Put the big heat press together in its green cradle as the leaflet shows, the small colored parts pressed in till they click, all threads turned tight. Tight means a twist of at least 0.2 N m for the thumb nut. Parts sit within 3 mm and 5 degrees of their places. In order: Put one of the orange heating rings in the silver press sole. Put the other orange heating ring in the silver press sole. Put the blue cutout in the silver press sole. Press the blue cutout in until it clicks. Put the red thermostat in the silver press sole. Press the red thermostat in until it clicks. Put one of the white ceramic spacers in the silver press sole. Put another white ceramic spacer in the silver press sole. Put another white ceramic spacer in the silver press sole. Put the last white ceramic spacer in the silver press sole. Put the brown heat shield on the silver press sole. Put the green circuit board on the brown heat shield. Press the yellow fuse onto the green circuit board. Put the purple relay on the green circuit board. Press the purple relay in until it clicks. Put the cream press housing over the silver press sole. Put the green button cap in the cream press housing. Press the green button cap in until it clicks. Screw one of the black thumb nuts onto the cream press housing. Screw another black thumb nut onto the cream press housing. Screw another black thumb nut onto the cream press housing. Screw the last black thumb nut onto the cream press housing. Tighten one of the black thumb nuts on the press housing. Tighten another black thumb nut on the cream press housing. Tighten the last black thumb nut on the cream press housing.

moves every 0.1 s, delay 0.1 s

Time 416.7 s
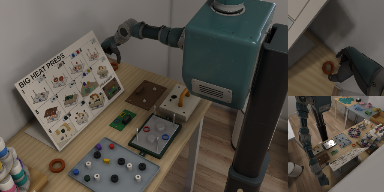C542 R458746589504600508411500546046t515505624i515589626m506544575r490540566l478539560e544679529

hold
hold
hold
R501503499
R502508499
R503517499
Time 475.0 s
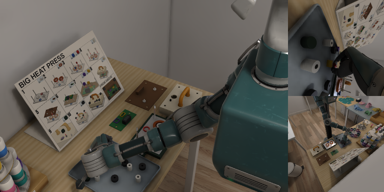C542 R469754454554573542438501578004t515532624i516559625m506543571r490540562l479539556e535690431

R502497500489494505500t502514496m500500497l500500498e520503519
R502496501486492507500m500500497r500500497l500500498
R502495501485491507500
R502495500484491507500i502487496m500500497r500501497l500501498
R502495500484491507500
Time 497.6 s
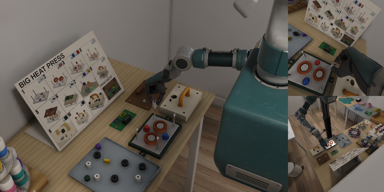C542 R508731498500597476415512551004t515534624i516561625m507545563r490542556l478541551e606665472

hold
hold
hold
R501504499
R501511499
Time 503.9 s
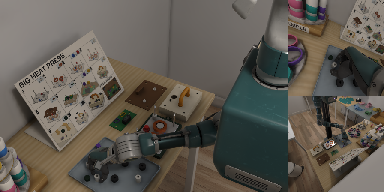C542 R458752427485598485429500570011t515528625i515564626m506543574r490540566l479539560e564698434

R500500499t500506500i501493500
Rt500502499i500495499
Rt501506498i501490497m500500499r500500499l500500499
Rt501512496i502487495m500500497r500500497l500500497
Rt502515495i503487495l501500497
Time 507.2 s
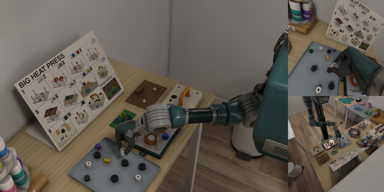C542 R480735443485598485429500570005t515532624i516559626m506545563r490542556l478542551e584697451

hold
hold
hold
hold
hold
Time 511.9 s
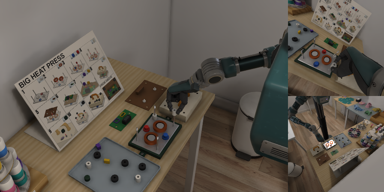C542 R527732488489598482414500550005t517532624i516559625m506545563r490543556l478542551e632661487

R500512498
R500521498
R499526499
R499528498t501514496
R500526498
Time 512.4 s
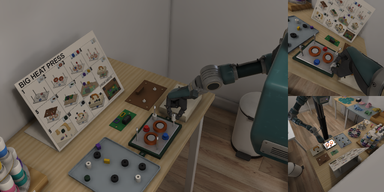C542 R527742488490598482413500550005t516532624i516558625m506545563r490543556l478542551e630667483

R500520498
R500513499500500500500
R500506499
hold
hold
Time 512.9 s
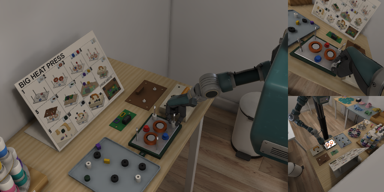C542 R527748488490598482413500550005t515532624i516558625m506545563r490543556l478542551e629670481

hold
R500498499t502507498i501493498
Rt499500500i500499500
Rt500499500i500501500
R500498498t500499500i500502500
R500493498t501498500i500502500
R500486498500500499500t501498500i500503500e501490509
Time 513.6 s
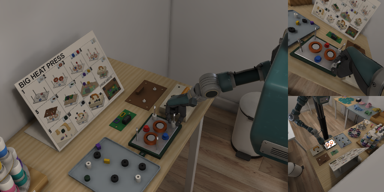C542 R526748487490598482413500550008t514530625i516560626m506545563r490543556l478542551e629670481

R498474494499500498500t500493500i499509500m500499504r500498503l500499503
R494464488499500498500t500495500r500497504
R488461476499500498500m500499508r500500505l501498506
R482465466498500497500m500500505r500500503
R477473457498500497500m500501504r500500502l500500503
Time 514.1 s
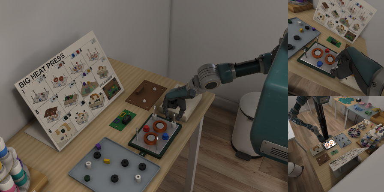C542 R524735483492598481414503550018t515524625i515569626m506544567r490541560l478540554e629666485

R475481453m500500502r500500502l500500502
R474489450499499498500m500500502r500500502
R473493450499499498500m500500502r500500502
R473495450498500498500m500500502r500500502l501500501
R473496450498500498500m500500502e461526477
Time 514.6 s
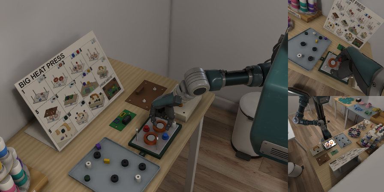C542 R510726457496598478414508550018t515523625i515570626m506544572r490541564l478539558e611684475

R473499450499500498500r500500502e460523475
R473504451499500498500r500499501e461521472
R475513453499500498500r500499501e466519469
R477523458499500498500e472516470
R484532468e483511476
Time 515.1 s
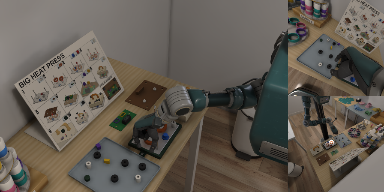C542 R496728433500597476414513550018t515523625i515570626m506543574r490540566l479539559e593694460

R490536480
R496531491500500500500
R499521497
R500509499
hold
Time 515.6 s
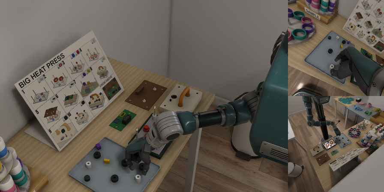C542 R493743426502597475414514550018t515523625i515570626m506543574r490540566l479539559e591697455

hold
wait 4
R500504499
R500508499
R501515499
R501520500
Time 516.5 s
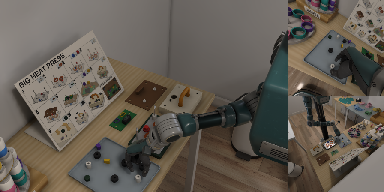C542 R493745426501597475414514550018t515523625i515570626m506543574r490540566l479539559e591697454

R501518500
R500512499
R500506499
hold
hold
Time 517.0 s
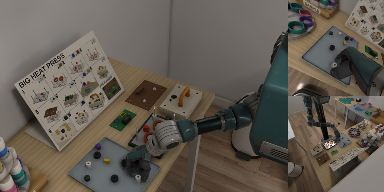C542 R493752426501597475414514550018t515523625i515570626m506543574r490540566l479539559e592697453

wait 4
Rt500507500i500492500
R501499498t500512500i501487500
Rt501505499i501494499
R500500499t501510498i502490497m500500498r500500498l500500499
Rt501503499i501494499m499500500r500500499l500499500
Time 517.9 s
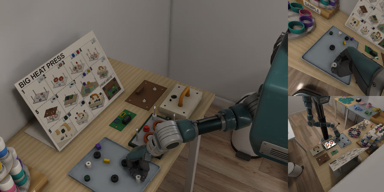C542 R493752426501597475414514550006t515531625i515561626m506544574r490540566l479539559e592697453

Rt500508498i501491498m500500499r500500499l500500499
Rt501512496i502486496m500500497r500500497l500500497
Rt501513496i502486495l501501497
Rm500500497r500500497
R500499499m500500497r500500497l501501498
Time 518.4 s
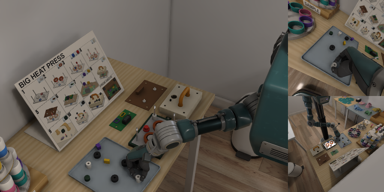C542 R493752426501597475414514550004t515533624i516559626m506544571r490540563l479539556e592697453

R500495500m500500497l500500498
R500488503m500500497r500500497l500500498
R500480511
R500474521m500500497r500501497l500501498
R499470531
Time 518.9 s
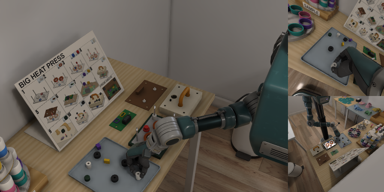C542 R492746429501597475414514550004t515532624i516559626m506544567r490540559l479540553e592696457

R499469538e500486530
R498469542m500501498r500501499l500501499e500483532
R499471544
R499472544
R499475544m500500499r499502499
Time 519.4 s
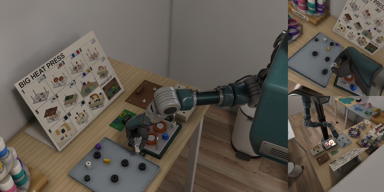C542 R492731450501597475414514550005t515532624i516559626m507545563r490541556l478542551e593688471

R499480542
R499487537
R499497525
R499505511
R500506503
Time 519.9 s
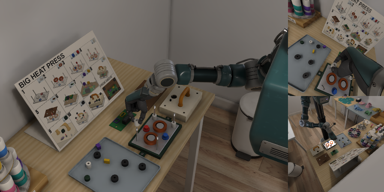C542 R491725468501597475414514549005t515532624i516559626m507545563r490543556l478542551e593683478

hold
hold
hold
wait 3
R501504499501500501500
R501508499501500502500
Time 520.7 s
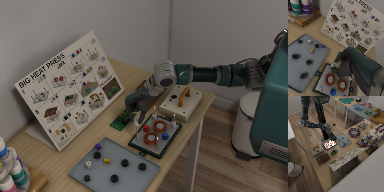C542 R491727469501597476414513550005t515532624i516559626m507545563r490543556l478542551e594683478

R501511499
R500510499
R500509499500500501500
R500507498
R501504499
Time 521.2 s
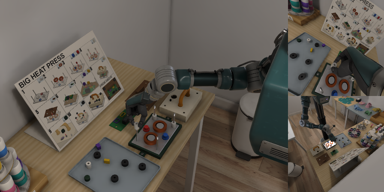C542 R491731469499597476414511549005t515532624i516559626m507545563r490543556l478542551e595684477

hold
hold
hold
R500505499
R500512499
R500521498
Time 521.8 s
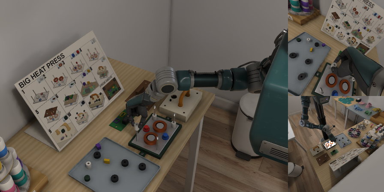C542 R491734469499597476414511550005t515532624i516559626m507545563r490543556l478542551e595685476

R500526498
R500528498501500500500
R500526499
R500519499
R500512499
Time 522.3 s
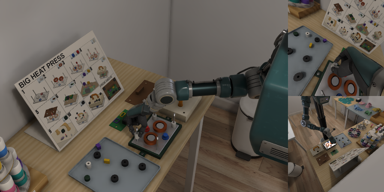C542 R491745469499597476414512550005t515532624i516559625m507545563r490543556l478542551e595687473

R501506499
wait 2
R500499499
Rt501510497i501490497
Rt500503499i500497499
R500498499t500499500i500501500
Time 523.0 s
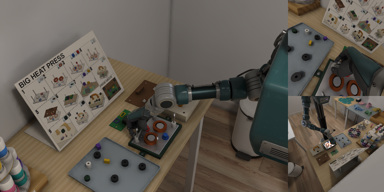C542 R491749469499597476414511550005t515532624i516559626m507545563r490543556l478542551e595688472

Rt500499500i500501500
R500497499t500498500i500502500
R501493499t500498500i500502500
R499485498500500501500t500495500i499507500m500500502r500499501l500499501
R494474494501500502500t500494500i499508500r500499502l500500503
